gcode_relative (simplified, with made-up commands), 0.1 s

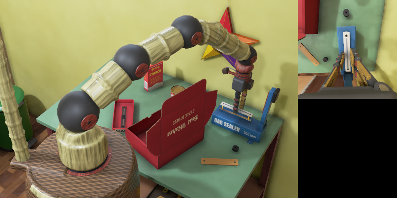R 643 -474 116, 0 1 -100, 94 -34 -1, 19. Base. Camera -898 -463 1425, 74 19 -64, 24 -97 -1

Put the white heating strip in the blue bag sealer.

G91 G1 X0.1 Y0.7 Z-0.2 A0.0 B0.0 C0.0 S9.4
